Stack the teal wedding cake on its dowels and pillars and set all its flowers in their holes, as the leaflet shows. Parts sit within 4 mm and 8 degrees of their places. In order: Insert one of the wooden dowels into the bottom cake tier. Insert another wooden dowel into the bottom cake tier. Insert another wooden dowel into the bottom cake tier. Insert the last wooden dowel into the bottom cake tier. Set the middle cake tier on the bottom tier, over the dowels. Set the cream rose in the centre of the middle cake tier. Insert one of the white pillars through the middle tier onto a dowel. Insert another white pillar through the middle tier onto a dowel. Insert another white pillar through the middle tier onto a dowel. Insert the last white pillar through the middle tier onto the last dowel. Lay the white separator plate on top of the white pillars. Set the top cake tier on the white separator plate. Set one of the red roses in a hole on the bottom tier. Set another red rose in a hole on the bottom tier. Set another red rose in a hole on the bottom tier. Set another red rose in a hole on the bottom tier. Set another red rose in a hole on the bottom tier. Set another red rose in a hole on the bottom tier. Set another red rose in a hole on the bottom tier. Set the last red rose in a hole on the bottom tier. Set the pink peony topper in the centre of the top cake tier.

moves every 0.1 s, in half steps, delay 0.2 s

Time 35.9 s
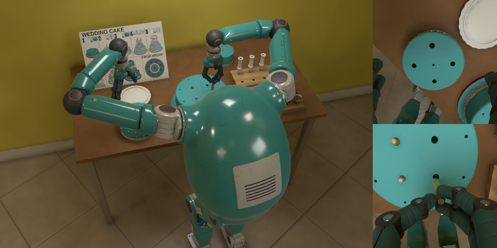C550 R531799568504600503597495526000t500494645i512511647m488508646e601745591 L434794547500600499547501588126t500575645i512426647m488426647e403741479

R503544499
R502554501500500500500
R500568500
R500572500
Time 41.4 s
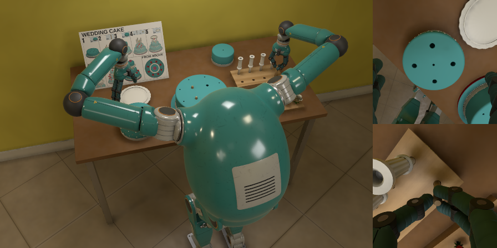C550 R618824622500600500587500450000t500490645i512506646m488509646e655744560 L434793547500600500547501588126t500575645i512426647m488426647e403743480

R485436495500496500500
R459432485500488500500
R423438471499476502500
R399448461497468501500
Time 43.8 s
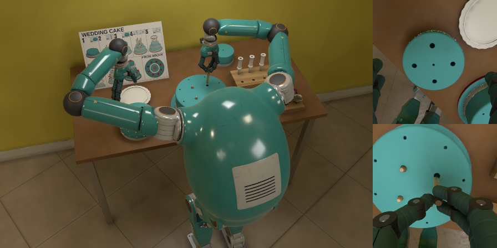C550 R527797586500600500587500550000t500491645i512505646m488509647e601751592 L434793547500600500547500588126t500575645i512426647m488426647e403743480

R495524503501500492500
R495522503501500496500
R499540502
R499550502
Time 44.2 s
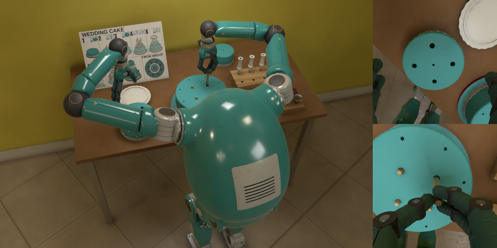C550 R526800587504600501587496550000t500491645i512505646m488509647e598753593 L434793547500600500547500588126t500575645i512426647m488426647e403745480

R502562501
R500568500
R500562500
R500544500
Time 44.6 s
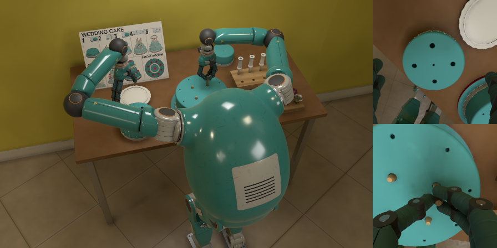C550 R526812587504600501587496550000t500491645i512505646m488509647e598759593 L434793547500600500547500588126t500575645i512426647m488426647e403745480

R500524500
hold
hold
R502502501
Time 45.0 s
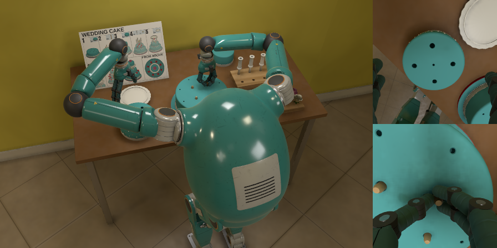C550 R526820587504600501587496550000t500491645i512505646m488510647e599764593 L434793547500600500547500588126t500575645i512426647m488426647e403745480

hold
Rt500501499m500497499 L500502500t500497500i500501500m500501500
Rt500497500i500504500m500502499 L499504497500496500500t500491503i500507502m500507502
R500500500t500492500i500510500m500506499 L497506497499494497500t500497500i500503500m500503500
R500498500t500491501i500512501m500508500 L497506497499494497500t500493502i500506502m500506502
R500496500t500492501i500511501 L497506497499494497500t500483503i500513503m500513503
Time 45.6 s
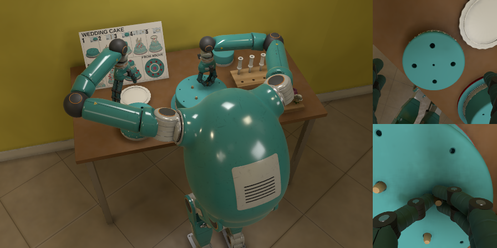C550 R526820587504600501587496550000t500491645i512505646m488509647e599764593 L434794547500600500546500589126t500572646i512428647m488428647e403745480

R500492500t500485500i500514500m500512500 L497508495501494498500t500499500i500501500m500501500
R500484500t500481500i500519500m500518500 L496510494499490497500t500494501i500506501m500506501
R498472499t500476500i500524500m500525500 L494514492499486497500t500507498i500495498m500495498
R491466495498506499500t500475500i500527500m500528500 L492518491499484496500t500507497i500495498m500495498
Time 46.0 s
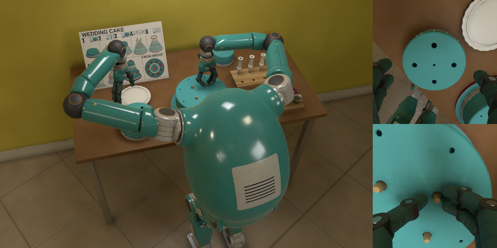C550 R526819587504600501587496550021t500480646i512518647m488518647e599764593 L433795546501600499542500591105t500560649i512438649m488438649e403745478

R480466489498514499500t500473500i500528500m500529500 L493518489499484496500
R468472483496522499500t500478500i500523500m500523500 L493520489497484495500
R455480477494528498500i500514499 L493520489497484495500
R450490473492532498500 L491522489499482496500
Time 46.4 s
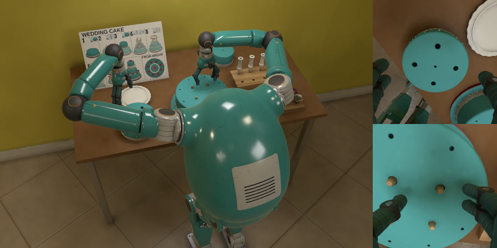C550 R524813586504600500589496545080t500451646i512548647m488548647e596761593 L432799544504600498532500595118t500568646i512433647m488433647e403745475

R446496472492536499500 L491522489500480494500
R446500472492536499500i500501500 L491522489500480494500
R444502471494536500500 L491522489500480494500
R444504471494536500500 L490524486500478494500
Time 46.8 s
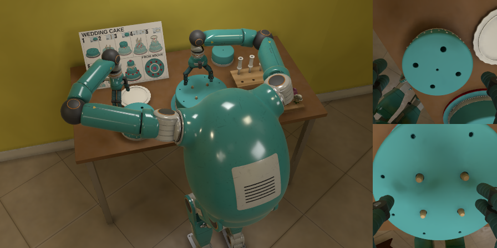C550 R514810580505600494597497523107t500437646i512561647m488562647e585761593 L430803542509600498519500598121t500570645i512431647m488431647e402745471

R446506472494536500500 L490524486500478494500
R448506473493536502500 L490522486500480494500
R446508472493536502500 L491522489500480494500
R446508472493536502500 L491522489500480494500
